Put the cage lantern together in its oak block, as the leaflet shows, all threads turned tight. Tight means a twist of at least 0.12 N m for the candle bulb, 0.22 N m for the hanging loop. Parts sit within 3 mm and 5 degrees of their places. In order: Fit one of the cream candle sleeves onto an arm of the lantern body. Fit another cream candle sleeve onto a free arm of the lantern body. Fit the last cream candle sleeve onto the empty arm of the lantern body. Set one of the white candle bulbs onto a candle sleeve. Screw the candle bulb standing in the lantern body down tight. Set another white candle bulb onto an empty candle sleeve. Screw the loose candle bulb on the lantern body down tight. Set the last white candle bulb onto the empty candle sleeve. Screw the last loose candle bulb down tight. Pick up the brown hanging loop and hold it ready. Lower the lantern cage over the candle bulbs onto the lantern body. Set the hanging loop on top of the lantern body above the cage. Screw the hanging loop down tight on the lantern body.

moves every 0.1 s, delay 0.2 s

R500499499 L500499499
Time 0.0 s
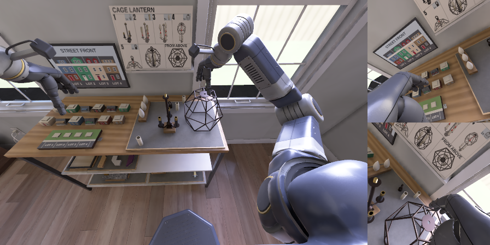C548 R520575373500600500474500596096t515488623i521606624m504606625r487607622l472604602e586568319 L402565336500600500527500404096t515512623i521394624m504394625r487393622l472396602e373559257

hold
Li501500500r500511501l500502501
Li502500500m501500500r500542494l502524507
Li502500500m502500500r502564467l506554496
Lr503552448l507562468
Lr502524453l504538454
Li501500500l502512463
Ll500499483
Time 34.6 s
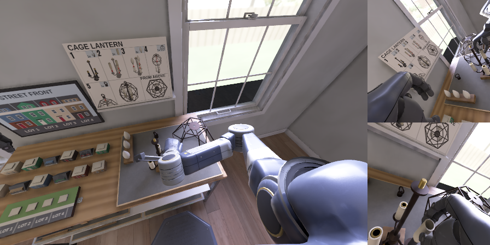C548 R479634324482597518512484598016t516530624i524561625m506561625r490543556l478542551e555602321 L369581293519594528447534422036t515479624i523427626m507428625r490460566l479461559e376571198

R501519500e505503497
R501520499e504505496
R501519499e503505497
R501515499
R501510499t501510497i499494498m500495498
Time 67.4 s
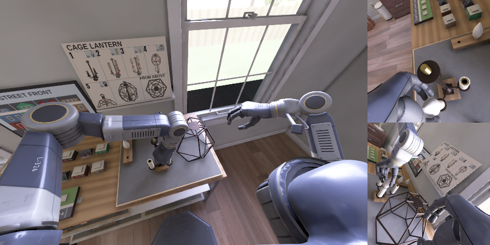C548 R553602338468594514414465538036t515521624i523572625m506572625r490540566l479539559e605606262 L477637323511593535561466572037t516480624i524428625m505427625r490457556l478458551e422561301

L503500498501447500500t499501500i500499500m501499500r500501502
L503499499500447500500r500503503l501503503e496506499
L502499500500447500500r500502506l501502505
L502499501501448500500i500499500r500501504l500500504e488504496
L502499502501448500500r500500503l500500503
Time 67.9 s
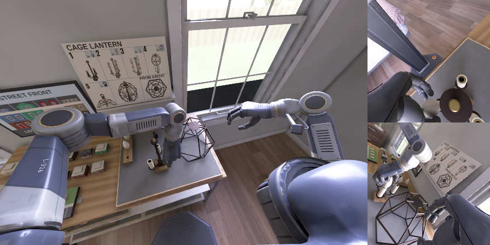C548 R553601338469594514414465538036t515521624i523572625m506572625r490540566l479539559e606605262 L478636323476593528473466590039t515481624i524427625m506426625r490460561l478461555e421564301

L501499502501447500500r500500502e482504493
L500500502501447500500l501500502e480501492
L500500502501447500500r500500502e479496491
L499500502500447499500r500500502l500500502
L498499502500447499500r500500502e477493488
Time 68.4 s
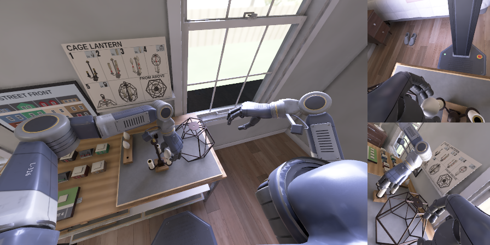C548 R553601338469594514414465538036t515521624i523572625m506572625r490540566l479539559e606605262 L479636324463593496410465525040t515481624i524426625m506426625r490460564l479460558e411565297

L498499502500447500500r500500502
L497499501501448500500l501500501e484485490
L497499500501449500500t500495500i500503500m500504500
L497499500500456500500m500505500e493481494
L497500500500466500500t500495500i500504500
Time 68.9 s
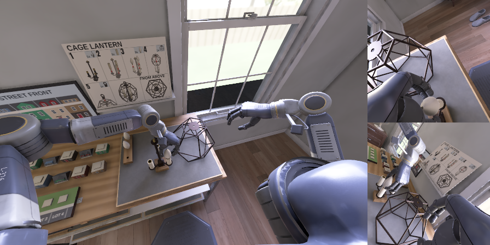C548 R553602338468594514414465538036t515521624i523572625m506572625r490540566l479539559e606606262 L478637324482593468428465440036t515479624i524428625m506428625r490460566l479461560e401559292

L498500500500481500500t500496500i500503501m501500500
L499500499500496500500t500499500i500503501m500499500
L500500498500513500500t500501500i500504500
L501500497500528500500t501490498i499504499m499505499r500500499l500500499e504513504
L502500497500541500500t501479494i499509497m500510497r500500497l500500497
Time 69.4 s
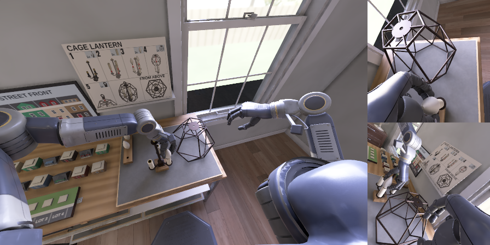C548 R553602338468594514414465538036t515521624i523572625m506572625r490540566l479539559e605606262 L478637324485593466434466433032t515477625i524431626m506428625r490460566l479461560e400557291

L502499497500550500500t501482496i499507498m500509498e513518509
L502499496499554500500t500482495i499509498m500509497r500500497l501500497
L502499495500554500500t501481495i499509498r500500497l501499498e522512513
L501499494500554499500l501499498e522506512
L500499494500555500500t501481494m500509497r499500497l500500498e523506511
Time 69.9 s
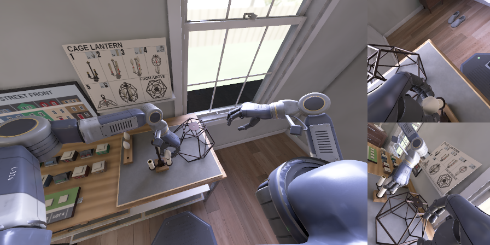C548 R554601338469594514414465538036t515521624i523572625m506572625r490540566l479539559e606605262 L479636323464593492407465514028t516474624i524431625m506430625r491460562l479460556e407564295

L499499495500555500500t501479493i499510497m500510496l500500498e524503511
L499499495499555500500t501477492i498511497m500511496r500500497l500500498e523500509
L498499495500555500500t501475492i498512497m500512496r500499497l500500498e521500508
L497499495500554500500t502474491m500513496l500499498e517497506
R499500498 L496499495500554500500i498513496e514493505
